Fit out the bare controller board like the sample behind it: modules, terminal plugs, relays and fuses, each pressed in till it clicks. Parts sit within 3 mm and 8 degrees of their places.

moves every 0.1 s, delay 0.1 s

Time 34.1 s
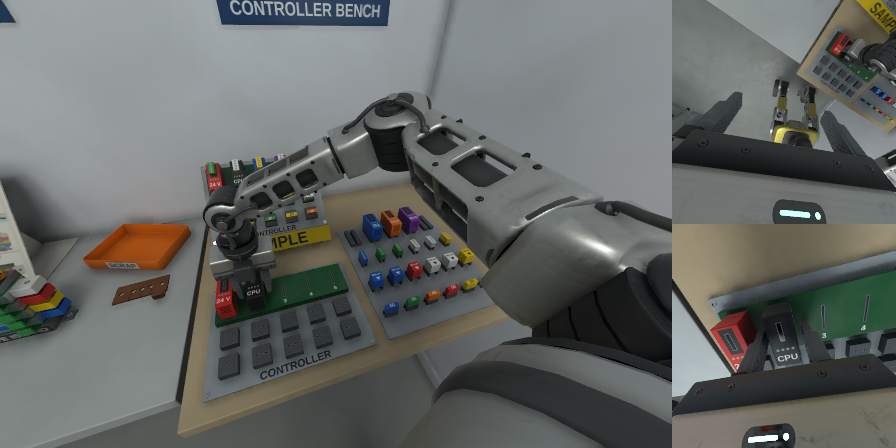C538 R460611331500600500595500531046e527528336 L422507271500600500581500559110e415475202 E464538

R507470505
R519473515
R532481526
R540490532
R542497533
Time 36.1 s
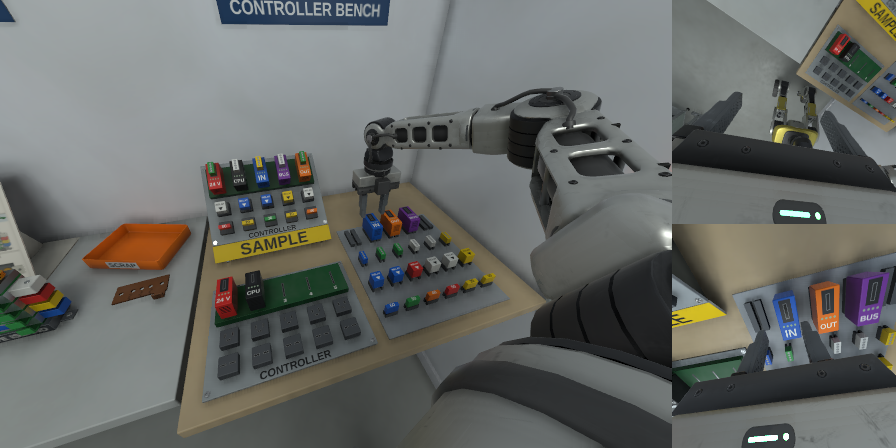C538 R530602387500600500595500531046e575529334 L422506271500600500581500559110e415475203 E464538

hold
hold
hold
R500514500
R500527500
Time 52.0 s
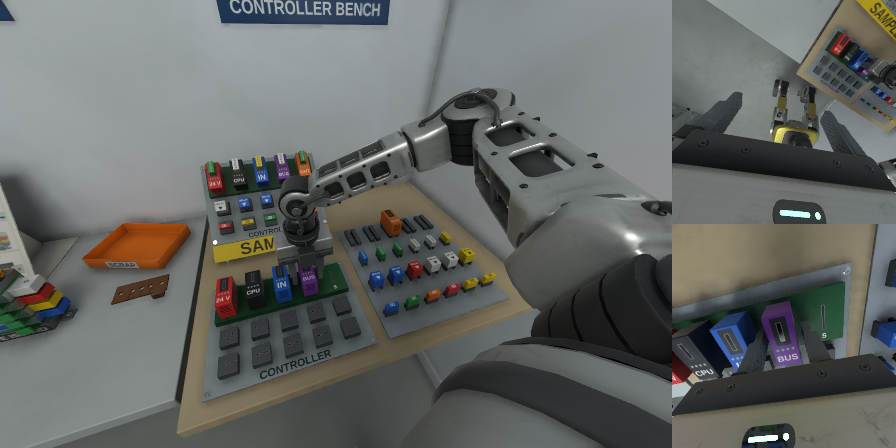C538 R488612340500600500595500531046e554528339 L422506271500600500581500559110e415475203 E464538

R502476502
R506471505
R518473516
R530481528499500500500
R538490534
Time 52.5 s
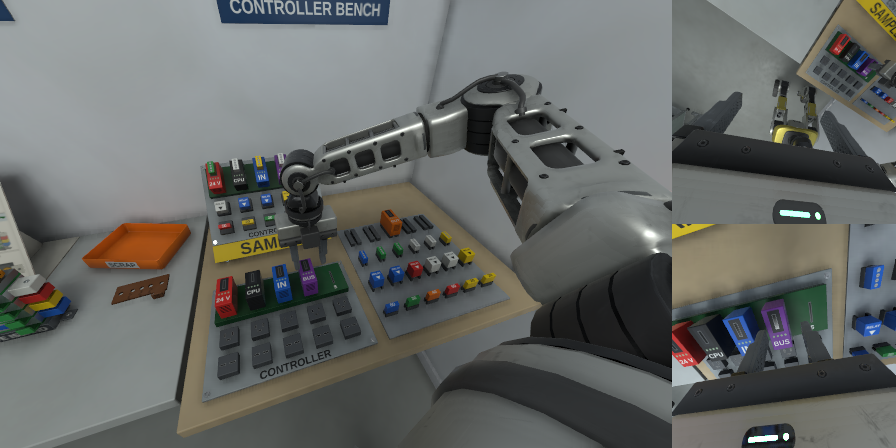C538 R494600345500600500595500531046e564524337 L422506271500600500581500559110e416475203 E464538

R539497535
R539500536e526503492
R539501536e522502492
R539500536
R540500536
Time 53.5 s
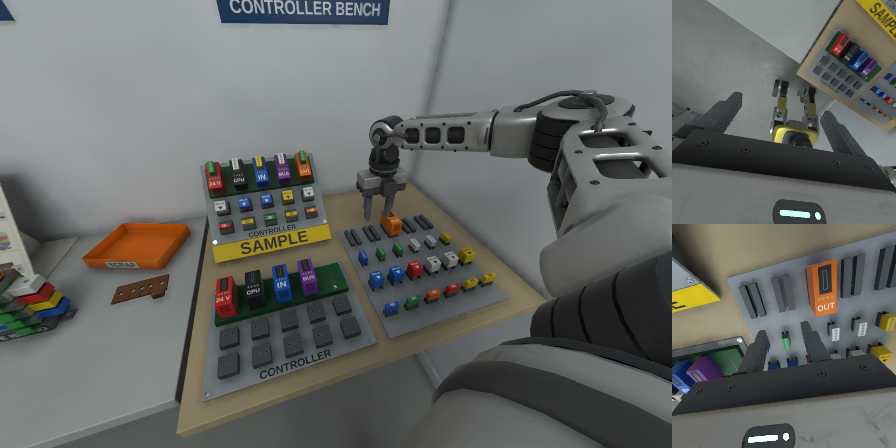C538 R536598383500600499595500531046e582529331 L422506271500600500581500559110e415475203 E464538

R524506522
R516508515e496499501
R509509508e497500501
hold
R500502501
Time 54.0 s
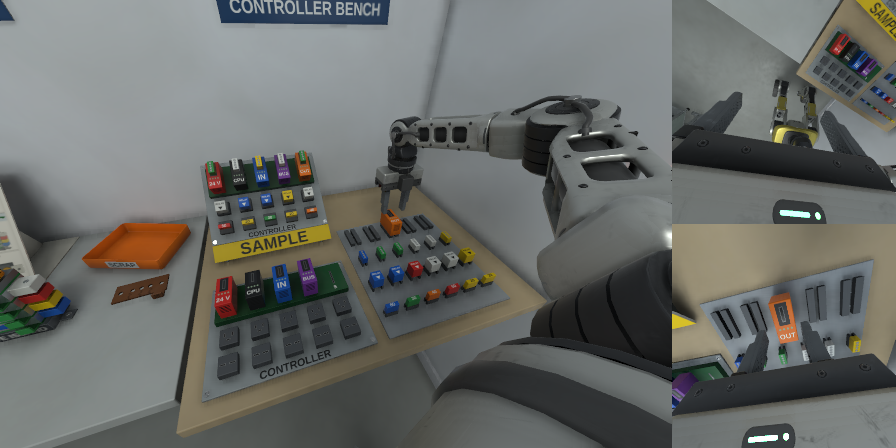C538 R545602392500600499595500531046e581530332 L422506271500600500581500559110e415475203 E464538

hold
R500500500
R500502500
R500514500
R500526500501500500500
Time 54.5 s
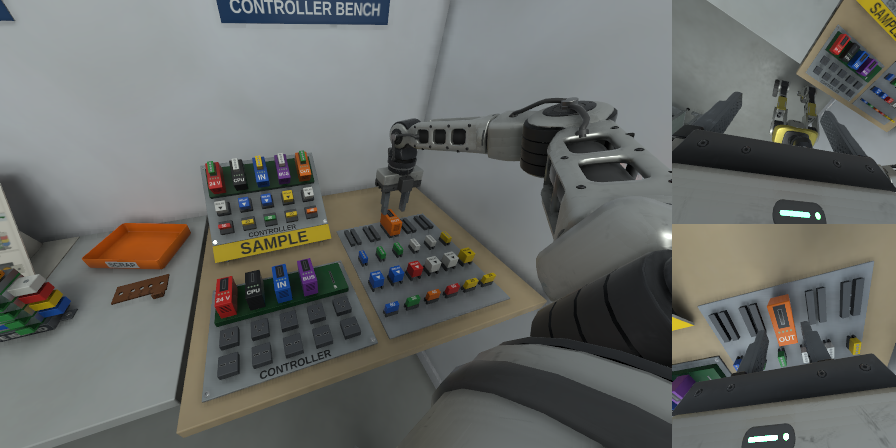C538 R545605392500600500595500531046e580531332 L422506271500600500581500559110e415475203 E464538

R500527500
R500521500
R500511500
hold
R500500500
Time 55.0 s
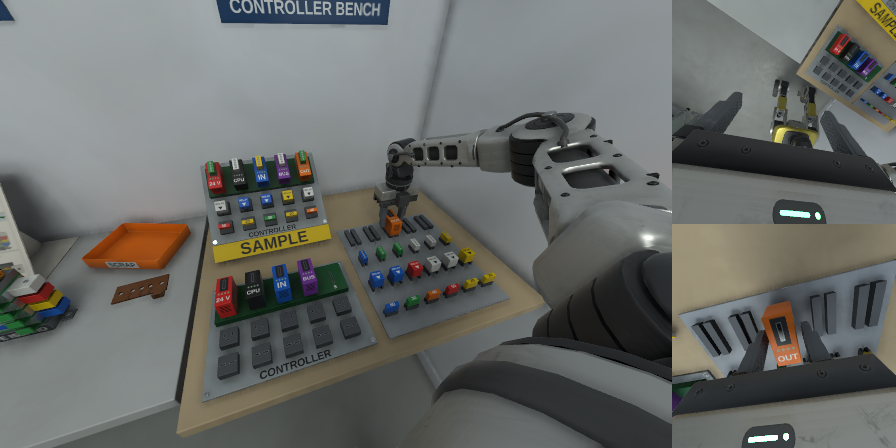C538 R545614392500600500595500531046e579534333 L422506271500600500581500559110e415475203 E464538

R500500500500500500460
R500500500500500500460
R500500500500500500460
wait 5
R500494500
R499488499
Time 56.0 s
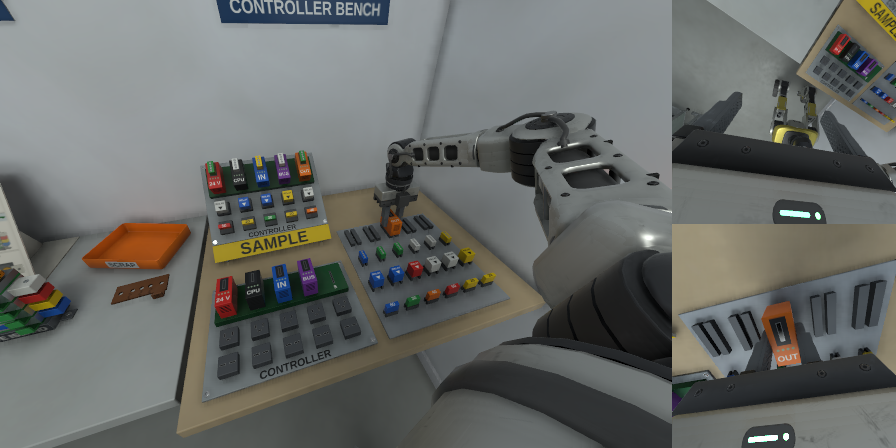C538 R545613392500600500595500531031e579534333 L422506271500600500581500559110e415475203 E464538

R494481494
R488479487
R479483477
R472489469
R468494464e503493498
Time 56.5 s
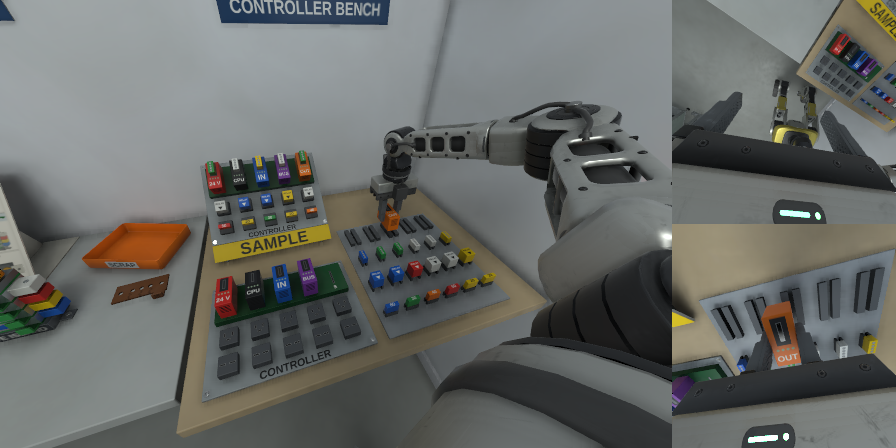C538 R538605385500600501595500531031e583530331 L422506271500600500581500559110e415475203 E464538

R466497463e499494500
R466499463e495494502
R467500463499500500500e493495503
R466500462
R466500463
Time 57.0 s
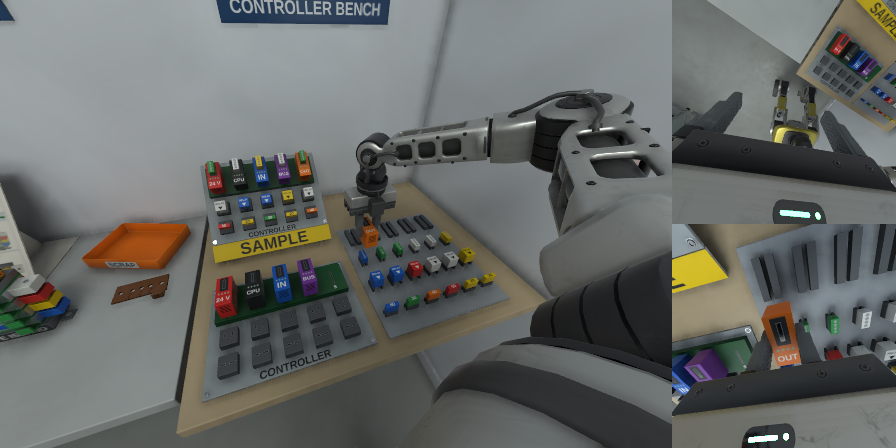C538 R520603365500600501595499531031e580527332 L422506271500600500581500559110e415475203 E464538

R467502464
R469504466
R474507471
R480508478
R488509486
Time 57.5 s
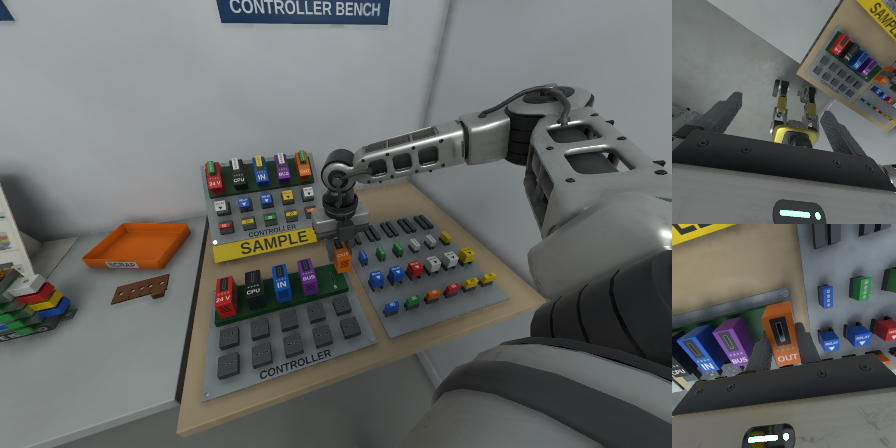C538 R505606347501600500595499531031e571527336 L422506271500600500581500559110e416475203 E464538

R494508493
R498506497
R499503499
hold
hold
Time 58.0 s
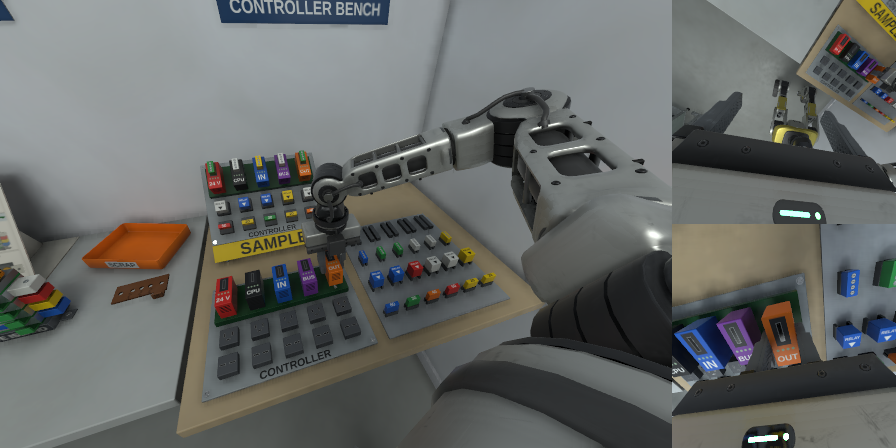C538 R502609344500600500595500531031e569528336 L422506271500600500581500559110e415475203 E464538

hold
R500502501
R500505501
R500508500
R501509500e497501501
R500511500e497501501
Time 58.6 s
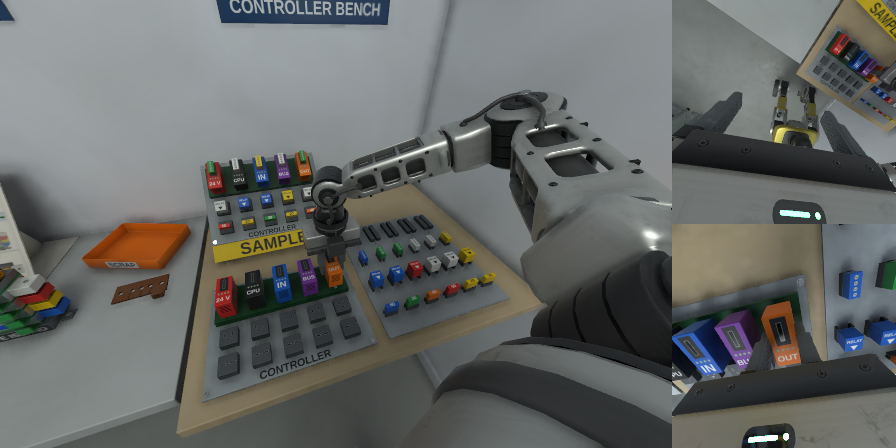C538 R502611344500600500595500531031e568529337 L422506271500600500581500559110e415474203 E464538

R500514500
R500513500
R500509500500500501500
R500506500
R500503500
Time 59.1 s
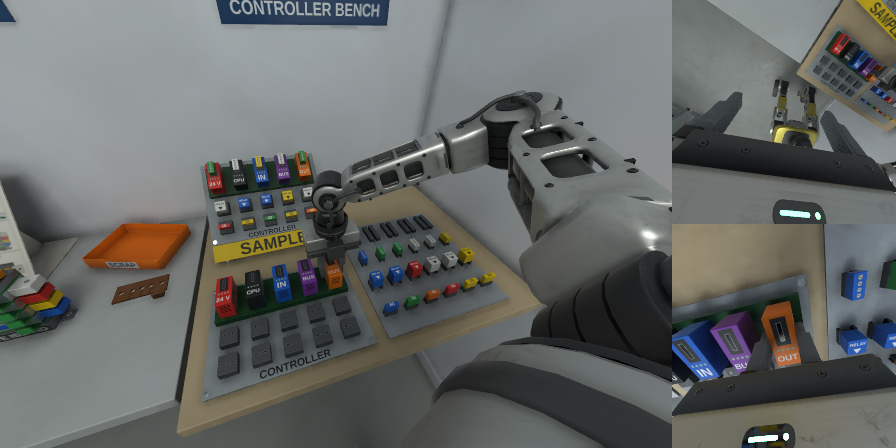C538 R502612345500600500595500531031e568529337 L422506271500600500581500559110e415475203 E464538

R500502500
hold
hold
R500500500500500500500
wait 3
R500500500500500500515
hold
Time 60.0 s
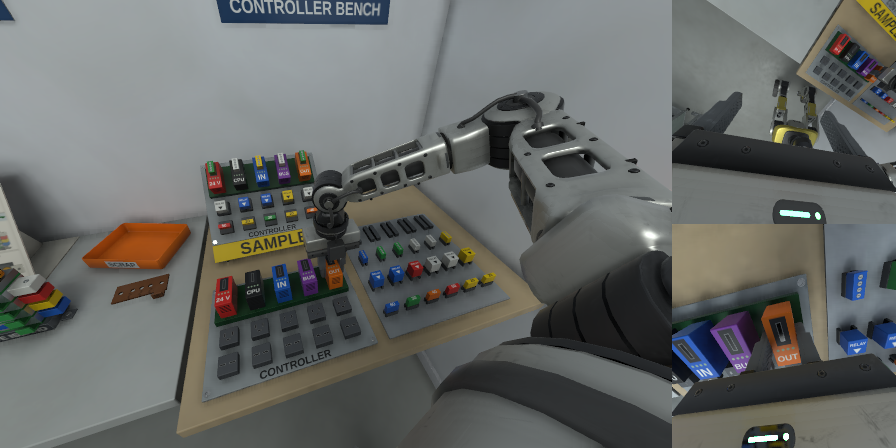C538 R502612344500600500595500531031e568529337 L422506271500600500581500559110e415475203 E464538

hold
hold
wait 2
R500494500
R500487501
R502477502
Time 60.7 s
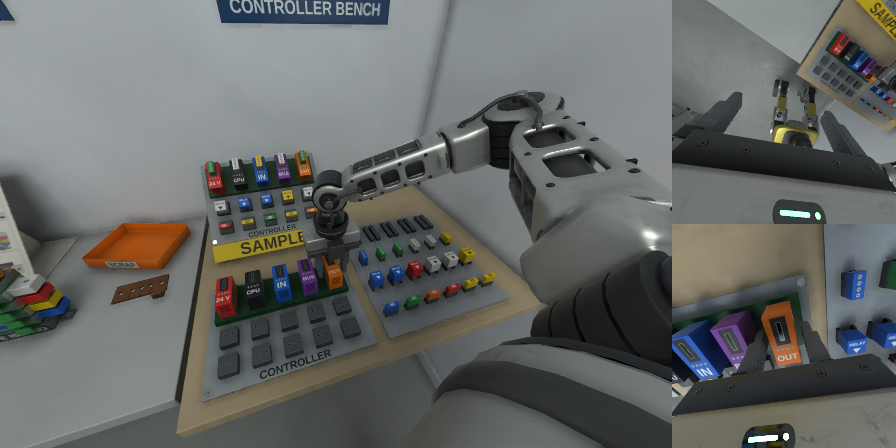C538 R502611344500600501595500531046e569528336 L422506271500600500581500559110e415475203 E464538

R507472504
R521474512
R534482520
R542492525
R543499526500500500484
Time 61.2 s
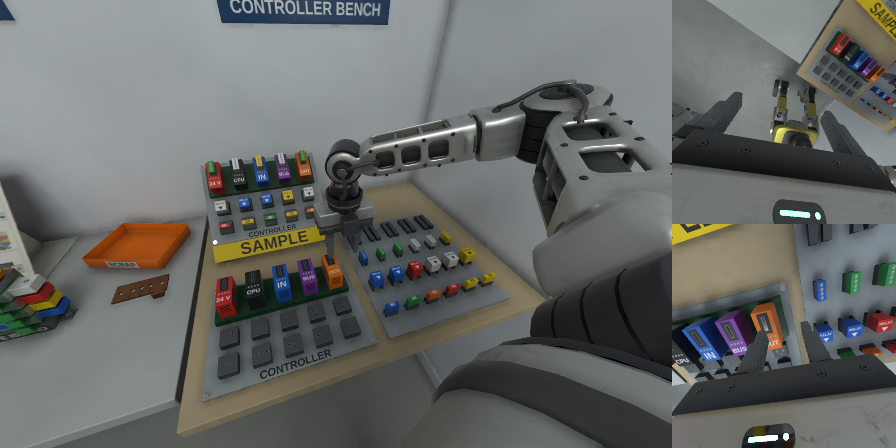C538 R512599351500600501595500531046e582527331 L422506271500600500581500559110e415475203 E464538

R542506525
R539511524
R531517518e512504492
R521520512
R511517507
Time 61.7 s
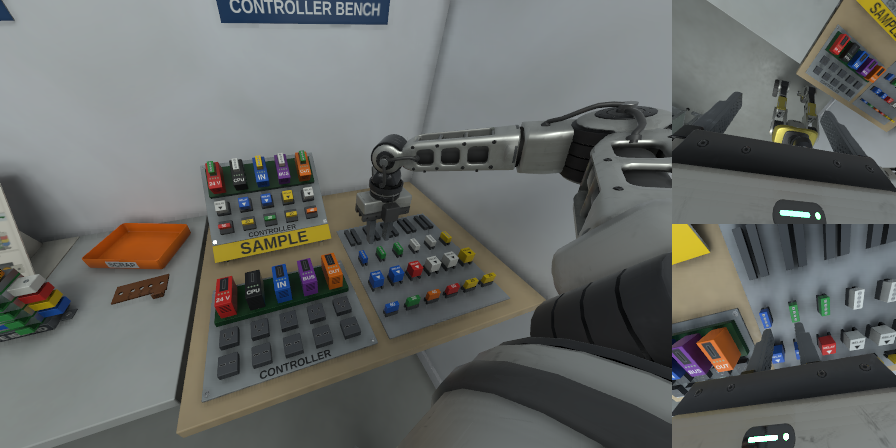C538 R532604363500600500595500531030e592530325 L422506271500600500581500559110e415475203 E464538

R505513503
R501507500
hold
hold
hold
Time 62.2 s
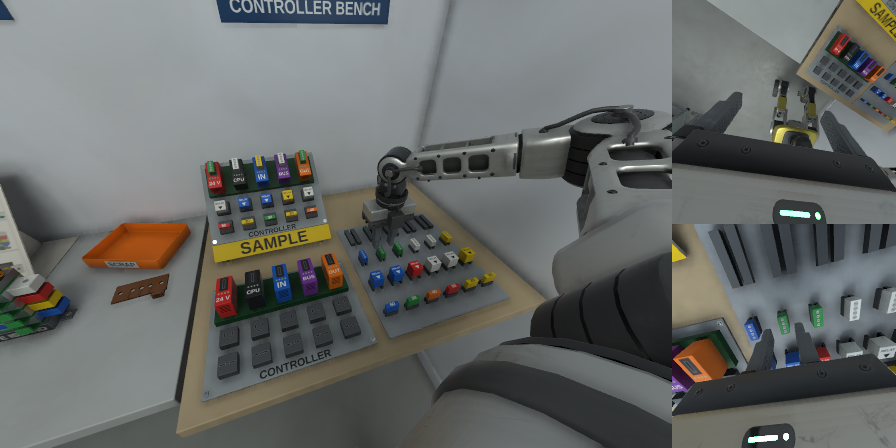C538 R534609364500600501595500531030e592531325 L422506271500600500581500559110e416475203 E464538

R500510500
R499520500
R500521500
R500515500e497507503
R500508500e499506501
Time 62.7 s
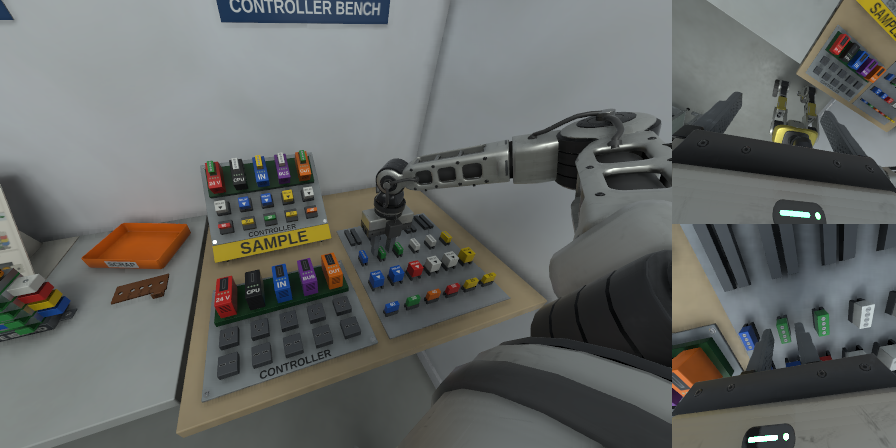C538 R534616364500600500595500531030e590533327 L422506271500600500581500559110e416475203 E464538

hold
R500500501500500500500
R500500500500500500470
hold
hold
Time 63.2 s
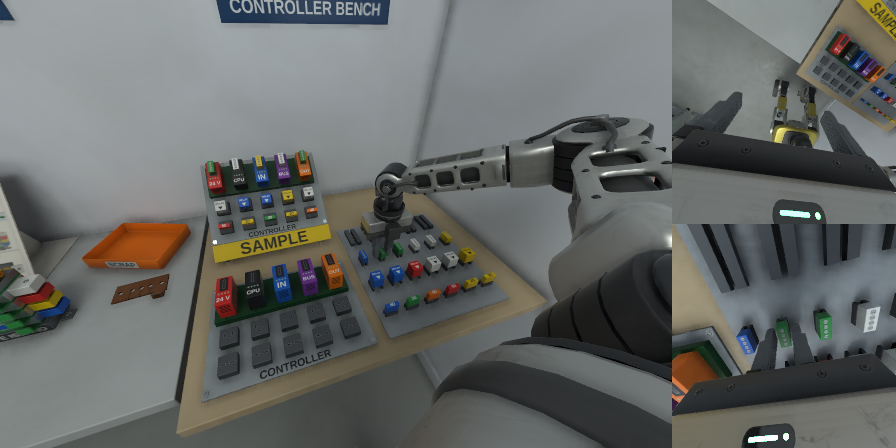C538 R534617364500600500595500531013e590534327 L422506271500600500581500559110e415475203 E464538

hold
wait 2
R500494500
R499487500
R497478499
R494472498
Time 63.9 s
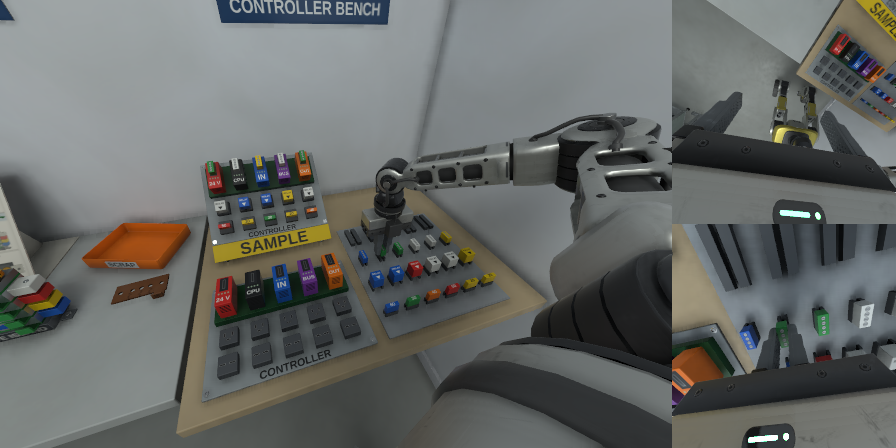C538 R534612364500600501595500531013e591533326 L422506271500600500581500559110e415475203 E464538

R483470494
R470471489
R460478485
R455487483
R453495482e464490517
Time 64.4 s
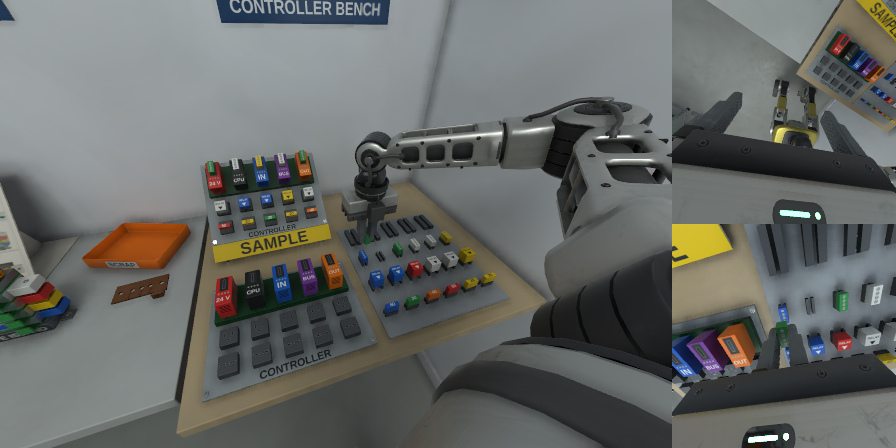C538 R517599357500600501595500531013e583529331 L422506271500600500581500559110e416475203 E464538

R452499482e460490516
R452500482
R452500482
R452500482
R452500482
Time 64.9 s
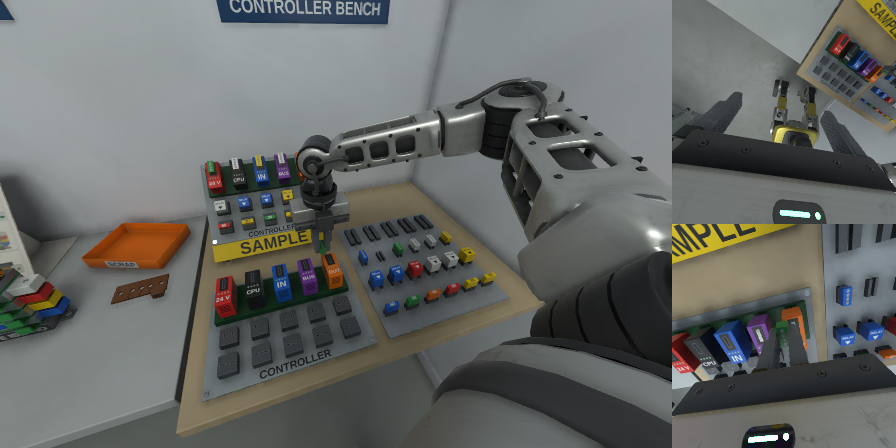C538 R491599347500600500595500531013e560525338 L422506271500600500581500559110e416474203 E464538

R452500482
R452500482
R452500482e452497497
R452500482e452498494
R453500483
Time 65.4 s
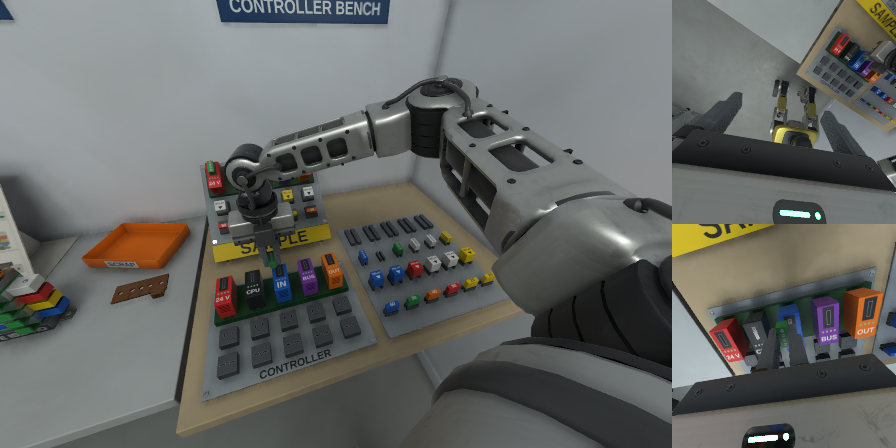C538 R465599338500600500595499531013e535525337 L422506270500600500581500559110e416474203 E464538

R456502483
R463503486
R471504489
R480504493
R488505496
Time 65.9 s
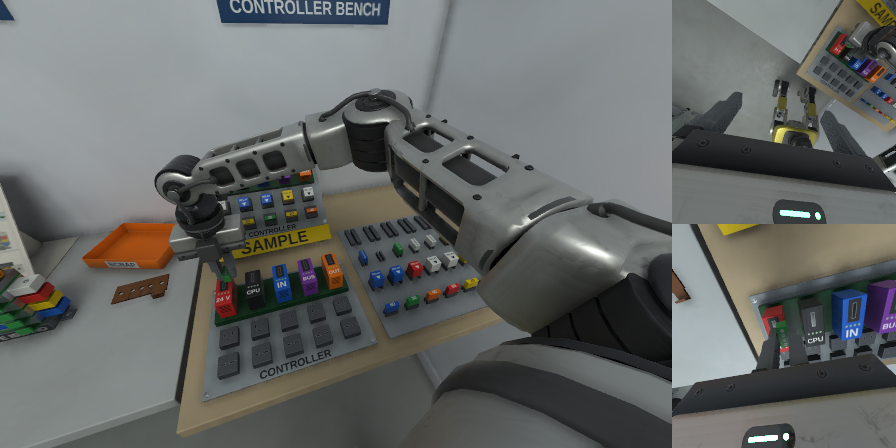C538 R447601331500600500595500531013e517528332 L422506271500600500581500559110e416475203 E464538

R495504498
R499502500
R500501500
hold
hold
hold
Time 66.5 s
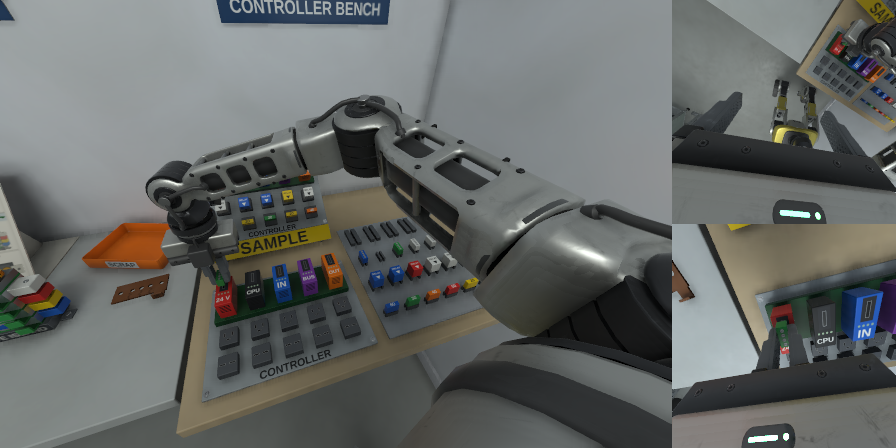C538 R445602330500600500595500531013e516529331 L422506271500600500581500559110e415475203 E464538

R500502500
R501504500
R501507500
R500509500
R500511500
R500512500
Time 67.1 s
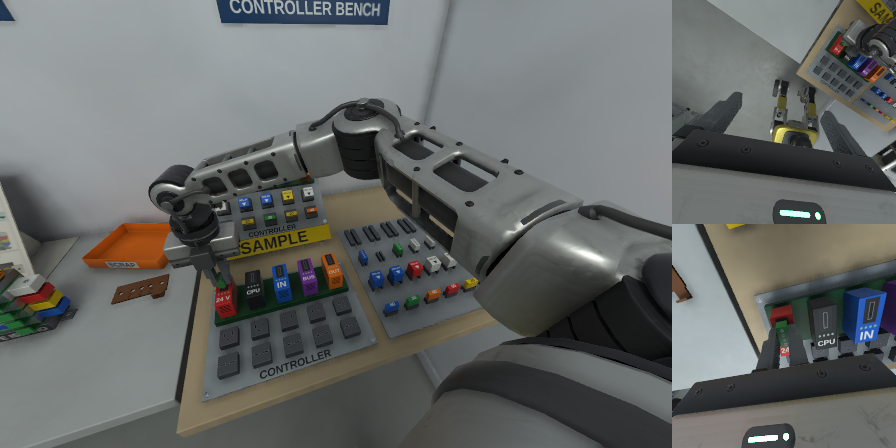C538 R445604330500600501595500531013e515530332 L422506271500600500581500559110e415475203 E464538

R500512500
R500509500
R500505500
R500503500
hold
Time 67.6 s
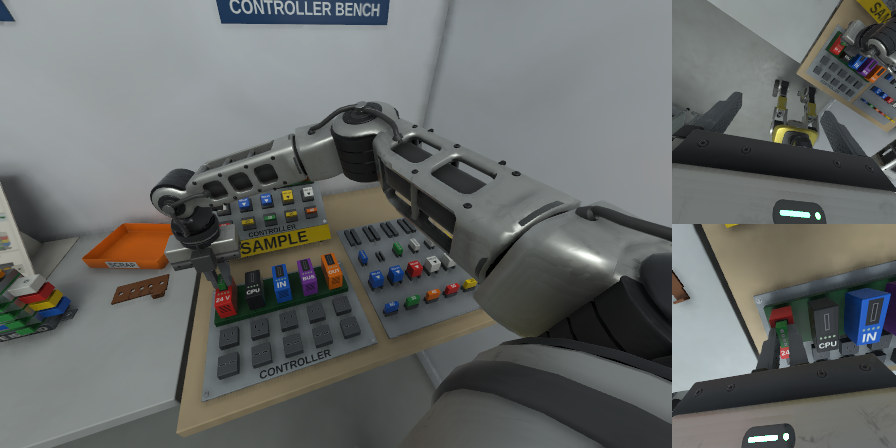C538 R445605330500600500595500531013e515531332 L422506271500600500581500559110e415475203 E464538

R500502500
hold
hold
R500500500
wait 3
R500500500500500500517
hold
hold
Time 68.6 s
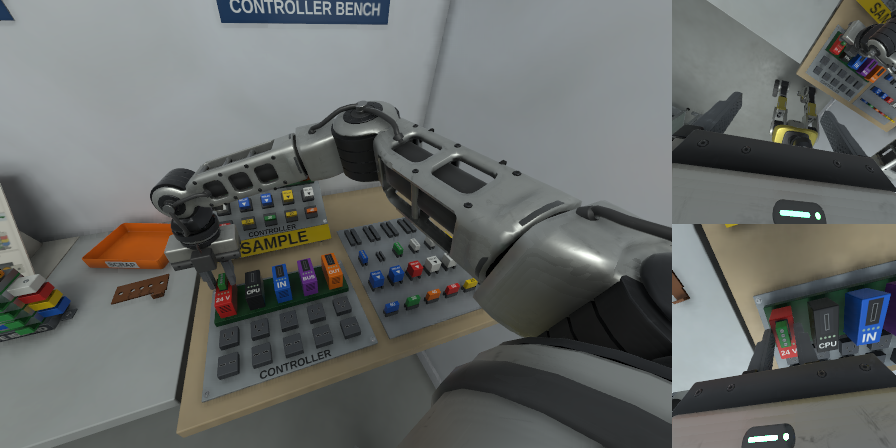C538 R446605330500600501595500531030e515531331 L422506271500600500581500559110e416475203 E464538

hold
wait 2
R500494500
R501487500
R506480502
R515477506
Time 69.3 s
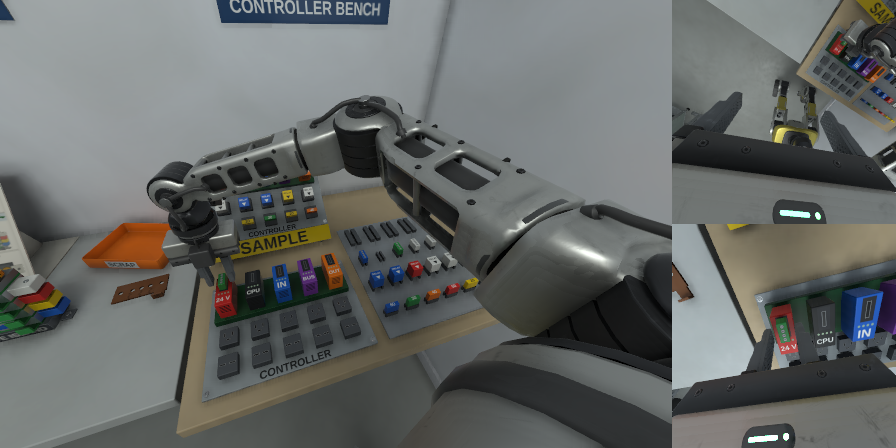C538 R447600330500600501595500531030e517528332 L422506271500600500581500559110e416475203 E464538

R530483511
R543492515
R549498518
R550499519
R550500518
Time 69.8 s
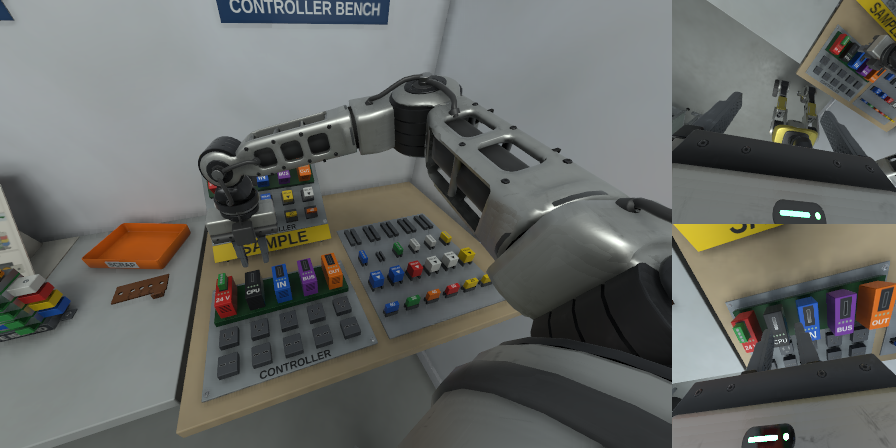C538 R468595339499600501595500531030e539524338 L422506271500600500581500559110e415475203 E464538

R550500518
R550500518
R550500518e546500495
R550501518e544500492
R549500518
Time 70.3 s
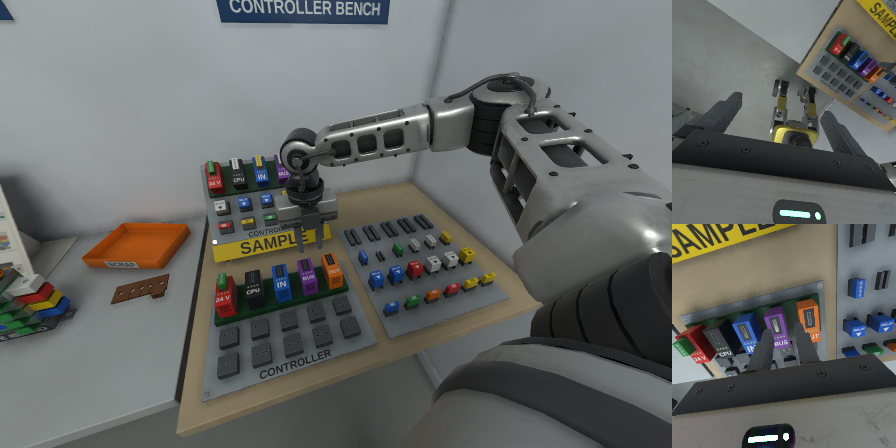C538 R496595348499600501595500531030e566524337 L422506271500600500581500559110e416475203 E464538

R550500518
R550500519
R550500518
R550500518
R549500518
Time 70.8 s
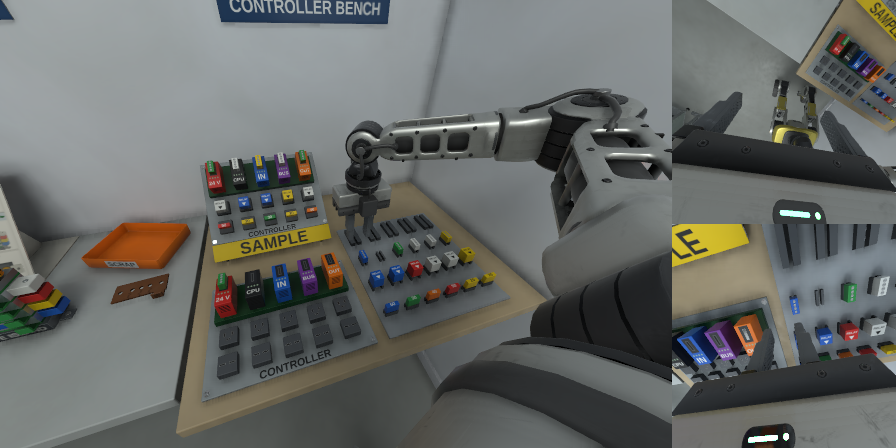C538 R523595358499600500595500531030e588529328 L422506271500600500581500559110e416475203 E464538

R549500519
R550502519
R550504518
R546511517
R541518515
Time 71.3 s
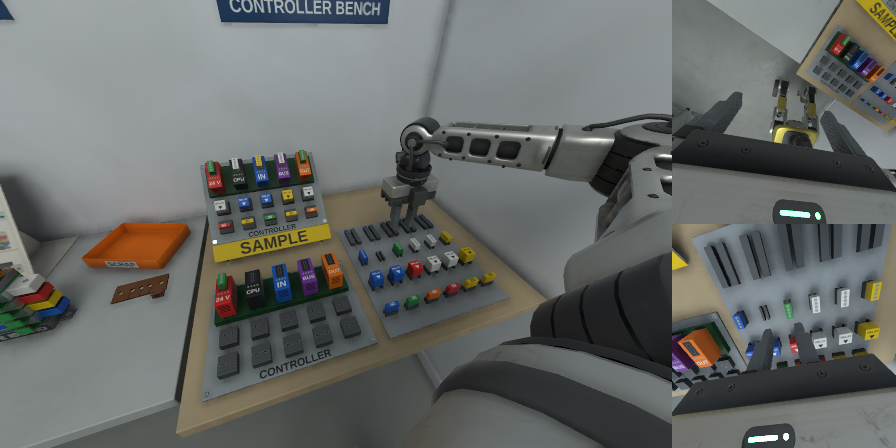C538 R549597368499600500595500531030e601534318 L422506271500600500581500559110e415475203 E464538

R530524511
R518525507
R509521503
R503515501
R501507500
